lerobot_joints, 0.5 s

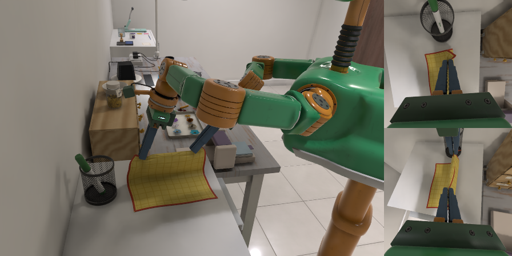R joints 85 -8 -88 100 -129 64 67, 321 213 106, 34 62 -71, 78 -61 -16, 2. L joints 120 60 -117 100 -95 85 85, 414 317 106, 22 24 -94, 74 -67 0, 3. Torso joints 797. Camera -5 765 523, 46 -74 -49, -84 -55 5
{"right_j1.pos": 85.3, "right_j2.pos": -8.1, "right_j3.pos": -88.0, "right_j4.pos": 100.1, "right_j5.pos": -129.2, "right_j6.pos": 63.7, "right_j7.pos": 67.3, "right_grip.pos": 3, "left_j1.pos": 119.8, "left_j2.pos": 59.8, "left_j3.pos": -117.4, "left_j4.pos": 100.0, "left_j5.pos": -95.2, "left_j6.pos": 84.7, "left_j7.pos": 85.4, "left_grip.pos": 4, "t1.pos": 797.4}

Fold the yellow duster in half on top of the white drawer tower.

{"right_j1.pos": 74.1, "right_j2.pos": -10.2, "right_j3.pos": -93.2, "right_j4.pos": 94.8, "right_j5.pos": -135.7, "right_j6.pos": 52.4, "right_j7.pos": 67.4, "right_grip.pos": 0, "left_j1.pos": 115.6, "left_j2.pos": 72.3, "left_j3.pos": -120.6, "left_j4.pos": 105.5, "left_j5.pos": -100.7, "left_j6.pos": 79.2, "left_j7.pos": 81.2, "left_grip.pos": 7, "t1.pos": 798.2}
